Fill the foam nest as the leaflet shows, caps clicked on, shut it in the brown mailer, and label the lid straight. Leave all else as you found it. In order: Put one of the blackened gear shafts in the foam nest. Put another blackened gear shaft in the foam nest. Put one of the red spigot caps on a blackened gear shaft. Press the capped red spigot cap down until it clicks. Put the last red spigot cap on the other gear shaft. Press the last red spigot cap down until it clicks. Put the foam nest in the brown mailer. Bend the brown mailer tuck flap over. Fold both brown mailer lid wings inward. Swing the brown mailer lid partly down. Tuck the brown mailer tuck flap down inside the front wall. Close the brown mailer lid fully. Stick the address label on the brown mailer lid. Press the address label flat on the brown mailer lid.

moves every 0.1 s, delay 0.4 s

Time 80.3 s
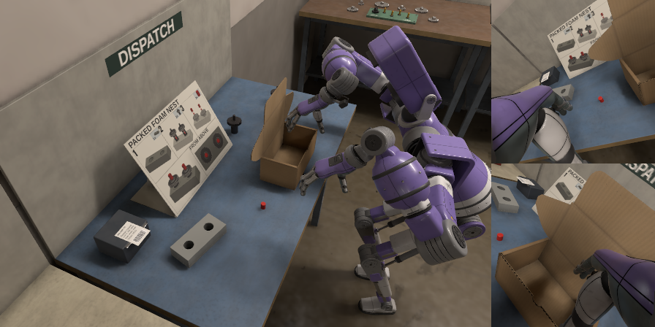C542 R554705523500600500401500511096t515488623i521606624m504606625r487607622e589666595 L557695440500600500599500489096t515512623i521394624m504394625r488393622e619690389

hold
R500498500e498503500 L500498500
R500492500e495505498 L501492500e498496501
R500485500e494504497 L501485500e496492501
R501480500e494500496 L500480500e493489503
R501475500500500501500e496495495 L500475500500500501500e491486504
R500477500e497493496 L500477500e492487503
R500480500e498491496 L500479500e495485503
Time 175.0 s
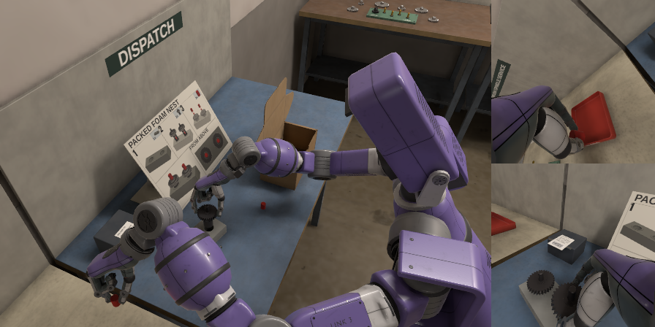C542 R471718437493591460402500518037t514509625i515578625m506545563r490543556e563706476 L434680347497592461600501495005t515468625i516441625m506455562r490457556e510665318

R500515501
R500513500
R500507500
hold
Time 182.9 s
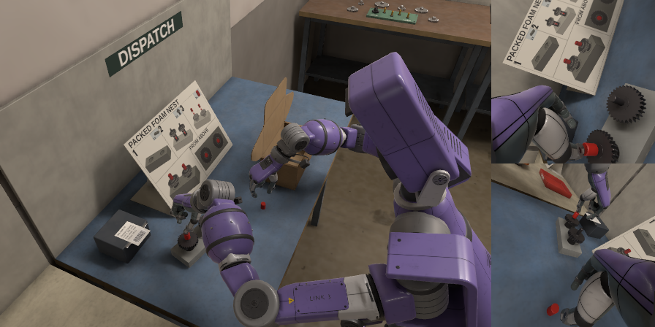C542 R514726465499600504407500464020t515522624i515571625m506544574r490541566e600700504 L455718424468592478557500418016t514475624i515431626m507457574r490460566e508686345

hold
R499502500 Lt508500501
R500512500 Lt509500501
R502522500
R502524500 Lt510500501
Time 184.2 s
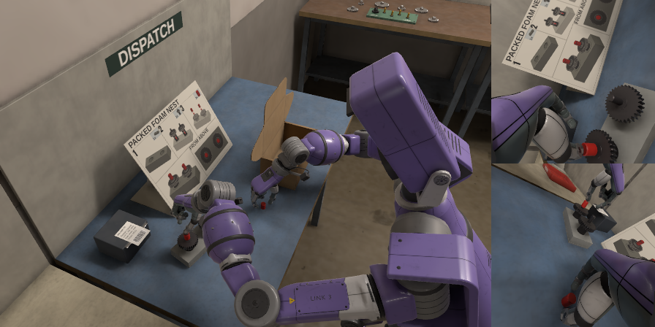C542 R515740464499600504407500464020t515522624i515571625m506544574r490541566e604704502 L455718424467592478557500418015t513474624i515431626m507457574r490460566e508686345

Ri500496500
Rt500505500i500496500
Rt500504500i500496500 L500511499
Rt500504500i500496500
Rt500504500i500495500 Lt513501501
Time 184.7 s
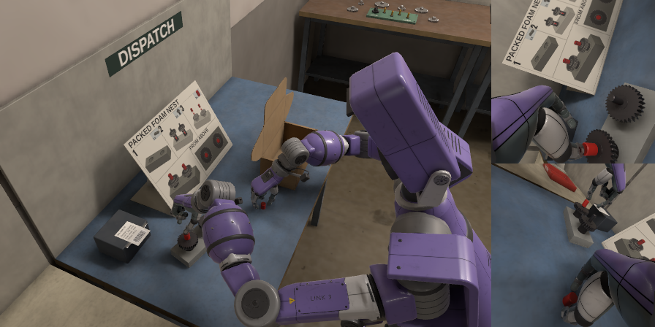C542 R515740464499600504407500464016t515525624i515570625m506543574r490541566e605704502 L455718424467592478557500418015t513474625i515431626m507457574r490460566e508686345

Rt500504500i500495500
Rt500504500i500495500
Rt500501500i500499500
Rt501505498i501495498m500500499r500500499
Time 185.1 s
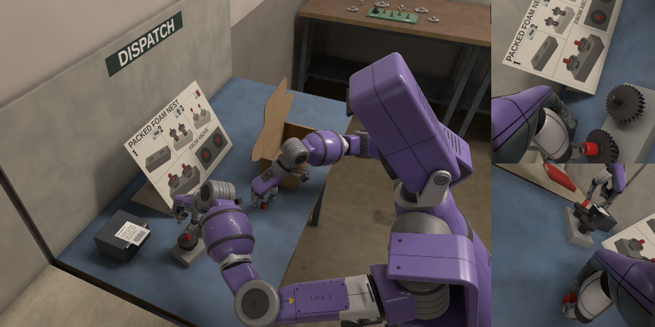C542 R515740464499600504407500464008t515531624i515565625m506543574r490541566e605704502 L455718424467592477557500418015t514474624i515431626m507457574r490460566e508686345

Rt501509497i502492497m500500497r500500497
Ri501492497
Ri501492498m500500497r500500497
Rm500500497r500500497 Lt513502500
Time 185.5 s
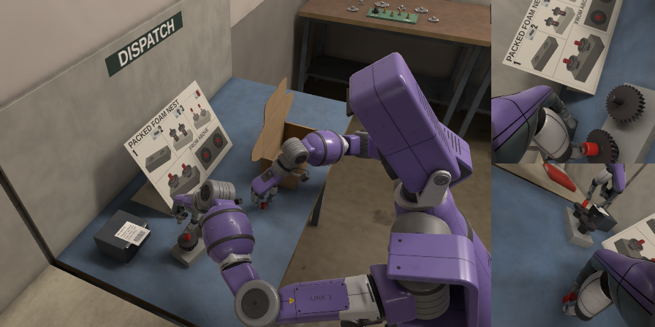C542 R515740464498600504407500464005t515533625i515562626m506543574r490541566e605704502 L455718424467592477557500418015t515474624i515431626m507457574r490460566e508686345

Rm500500497
Rm500500497r500500497
hold
Rm500500497r500501497
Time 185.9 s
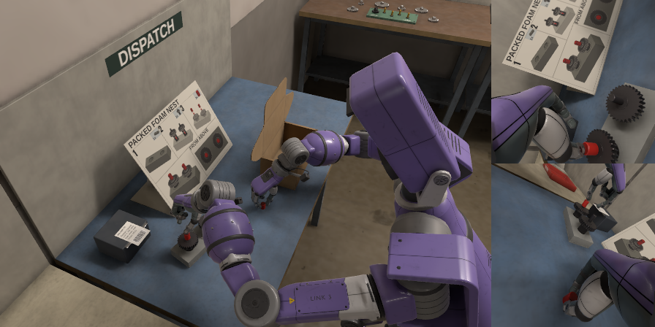C542 R515740464499600504407500464003t515534624i516561625m506544571r490541563e605704502 L455718424467592477557500418015t515474624i515431626m507457574r490460566e508686345

R498501500
Rm500500497r500501498
hold
Rm500500497r500501498
hold
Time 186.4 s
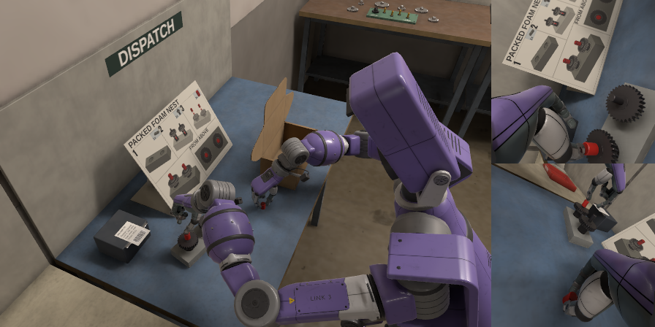C542 R515740464499600504407500464003t515534624i516561625m507544567r490541559e605704502 L455718424467592478557500418016t515475624i515431626m507457574r490460566e508686345

Lt514501501
R499495501 L500505499
R499485501 L500493499
R495478498499499500500 L503484492503498498500t512501500
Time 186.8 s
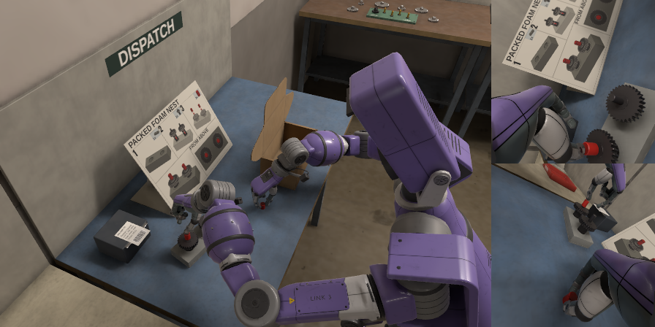C542 R515740464499600504407500464003t515534624i516561625m507544564r490542557e604705502 L455718424467592478557500418016t515475624i515431626m507457574r490460566e508686345

R490478494499496500500 L508480479507496496500t501500500
R481480488499494500500 L513483467509495494500t490499500
R470481481499493500500 L516487459509496493500t488499500e506500455
R463481477499494501500 L518490456507496493500t491499499e509499452
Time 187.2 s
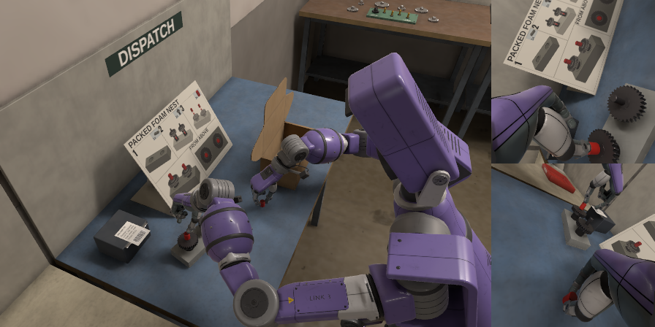C542 R514736465498600504407500464003t515534624i516561625m507544563r490543556e604704502 L455716424469592478557500418017t527476625i515431626m507457574r490460566e508685345

R462482476499495501500 L519491456505496494500
R461482475500495500500 L520490456505496494500
R462482476500496500500 L519489457504497494500
R461481475500496501500 L519488455504497493500
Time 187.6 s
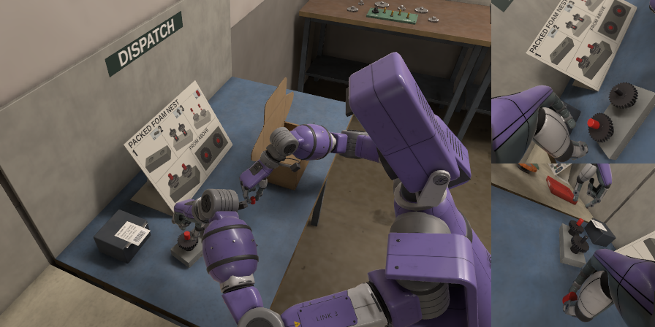C542 R504727458498600502410499456003t515534624i516561625m507544563r490543556e592703500 L462709409477597488562505422016t518475625i515431626m507457574r490460566e509685331

R462482475501496501500 L519487457504496493500
R463484476501495501500 L518488459504495492500
R468488479502494500500 L515492464504494490500
R478494485502495500500 L510495476503495492500
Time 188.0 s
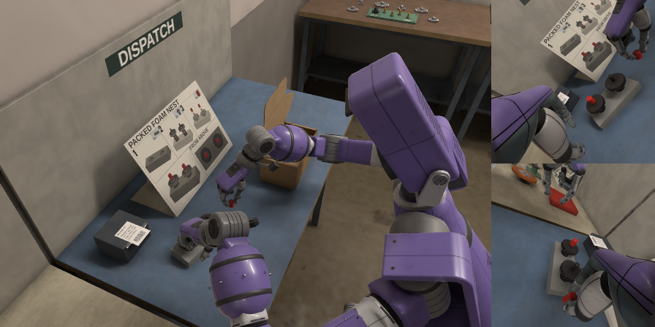C542 R487719447498600501414499450003t515534624i516561625m507544563r490543556e572700490 L470704390486599494567505426016t515475624i515431626m507457574r490460566e516684311

R490498493 L504498489501497496500
L501500498500499498500
hold
hold
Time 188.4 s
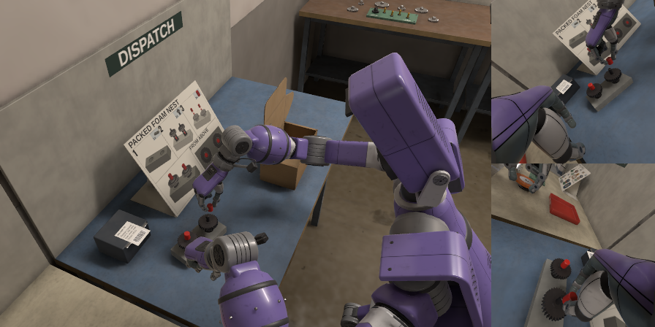C542 R472712437498600503418500443003t515534624i516561625m507544563r490543556e556693479 L478700374498600500573502432016t515475624i515431626m507457574r490460566e525680295

hold
hold
hold
hold
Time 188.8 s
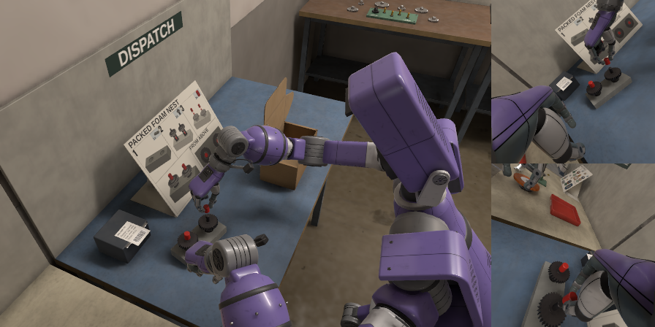C542 R471712437498600503419500442003t515534624i516561625m507544563r490543556e554692477 L479699373500600500574500433016t515475624i515431626m507457574r490460566e526679293

R501507500
R501513500
R501513500
R500509500
R500508500
R500507500
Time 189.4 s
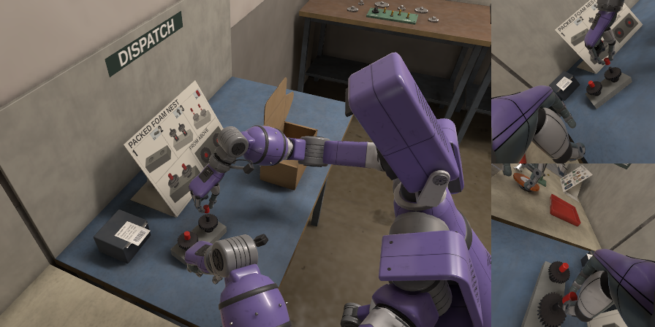C542 R471712437497600503419500442003t515534624i516561625m507544563r490543556e554692477 L479699373500600500574500433016t515475624i515431626m507457574r490460566e526679293

R500505500
hold
hold
hold
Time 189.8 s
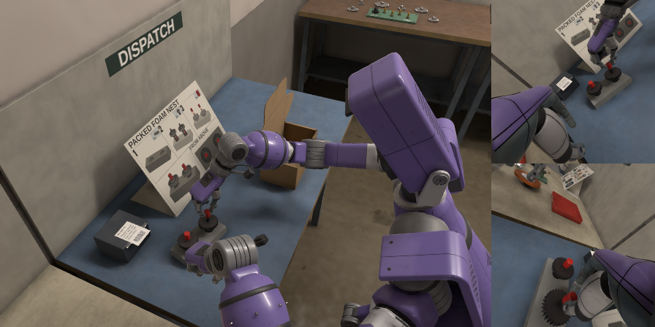C542 R471718436498600503419500442003t515534624i516561625m507544563r490543556e555695477 L479699373500600500574500433016t515475624i515431626m507457574r490460566e526679293

R500505500
R500509500t501506498i501494498m500501500
R500507500t500502499i500498499
Rt500499500i500501500m500499500
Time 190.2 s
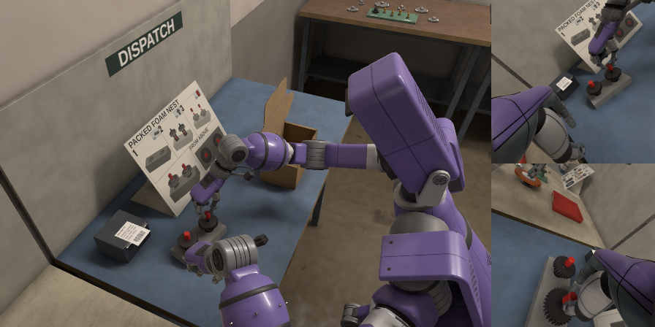C542 R471719437498600503419500442003t515534624i516561625m507544563r490543556e555695477 L479699373500600500574500433016t515475624i515431626m507457574r490460566e526679293

Rt500499500i500501500m500499500
Rt500498500i500502500
Rt500498500i500502500
Rt500494500i500505500m500500502r500499502
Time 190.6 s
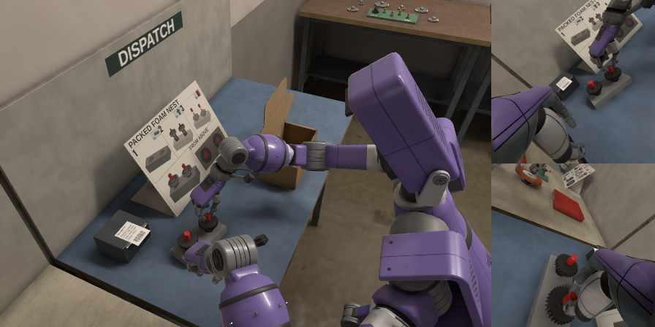C542 R471721436498600503419500442004t515534624i516561625m507544563r490543556e556697476 L479699373500600500574500433016t515475624i515431626m507457574r490460566e526679293

Rm500500504r500499505
Rm500500506r500499505
Rt500498500i499502500m500500506r500499506
R500498500m499500506r500499505
